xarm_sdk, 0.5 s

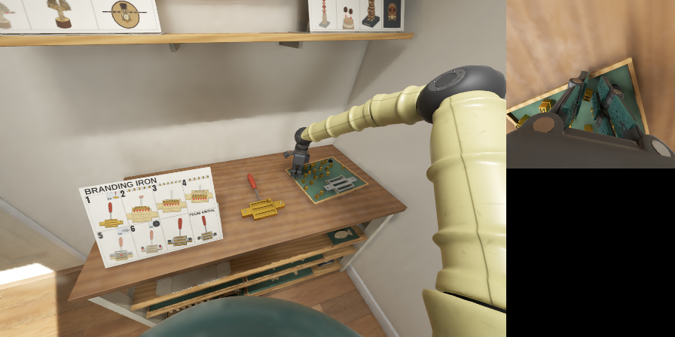R 858 -180 42, 0 1 -100, 97 -24 0, 19. Base. Camera 136 5 665, 77 6 -64, 7 -100 0
arm.set_servo_cartesian([858.2, -179.9, 42.5, 179.9, -0.4, 75.9])
arm.set_gripper_position(144)
base.move(0.0, 0.0, 0.0)

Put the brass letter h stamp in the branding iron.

arm.set_servo_cartesian([857.3, -179.3, 37.1, 179.8, -0.4, 75.9])
arm.set_gripper_position(0)
base.move(-0.1, 0.0, 0.0)
